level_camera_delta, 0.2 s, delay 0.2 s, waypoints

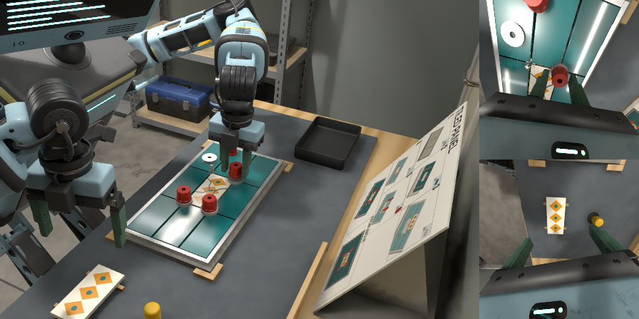R -222 498 533, 1 100 0, 98 -1 -18, 110. L 13 597 860, 0 100 0, 92 0 -39, 39. Base. Camera 666, 2 55 83, 100 -4 0

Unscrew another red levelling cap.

R500501500500500500500 L501501501500549500500 B500500500
